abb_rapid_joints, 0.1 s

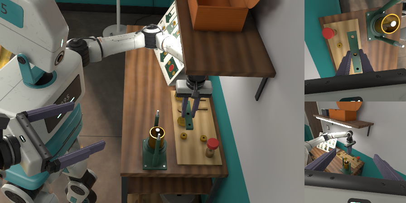R joints 72 55 4 123 -64 86 19, 330 -170 535, 46 85 -27, 87 -49 -7, 128. L joints 91 48 -76 89 -90 104 -26, 507 287 184, 0 0 -100, -92 -39 -1, 28. Torso joints 395. Base. Camera 624 -578 1154, -21 65 -73, 93 37 7
T_ROB_R: MoveAbsJ [71.8,55.2,4.2,122.5,-64.2,86.2,19.2], vmax, fine, tool0;
T_ROB_R: g_MoveTo 128.0;
T_ROB_L: MoveAbsJ [91.0,48.2,-76.4,88.5,-90.1,104.3,-26.4], vmax, fine, tool0;
T_ROB_L: g_MoveTo 27.9;
Set_torso [395.4];
Set_base [0.0,0.0,0.0];

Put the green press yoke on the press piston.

T_ROB_R: MoveAbsJ [72.5,55.3,3.8,122.2,-64.1,86.3,19.4], vmax, fine, tool0;
T_ROB_L: MoveAbsJ [95.2,45.9,-79.2,94.0,-85.3,104.2,-17.8], vmax, fine, tool0;
T_ROB_L: g_MoveTo 0.4;
Set_torso [393.2];
Set_base [-0.3,0.0,0.0];
